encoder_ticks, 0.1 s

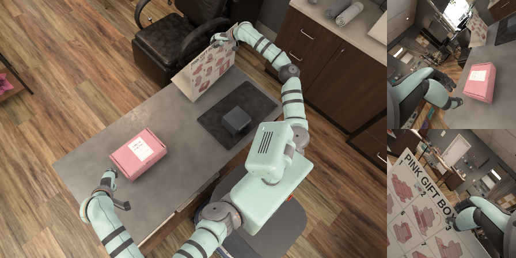R joints 96 70 -77 53 130 -60 -3, 692 -386 280, 20 8 -98, 92 33 21, 0, tips 14 43 101, 17 54 104, 3 50 104. L joints 59 124 -43 101 164 -68 -19, 420 425 342, 14 -10 -99, -81 57 -17, 24, tips 12 -21 105, 18 -58 105, 4 -58 105. Torso joints 237. Base. Camera 66 416 1252, 31 -34 -89, -68 -73 4
3143,2843,1175,2652,3528,1367,2014,0,14,43,101,17,54,104,3,50,104,2724,3459,1559,3200,3916,1279,1835,24,12,-21,105,18,-58,105,4,-58,105,237,0,0,2048

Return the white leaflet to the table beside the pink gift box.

3152,2843,1179,2647,3528,1358,2016,0,17,67,87,17,39,99,4,38,99,2725,3460,1557,3200,3917,1280,1834,24,12,-21,105,18,-58,105,4,-58,105,237,0,0,2048
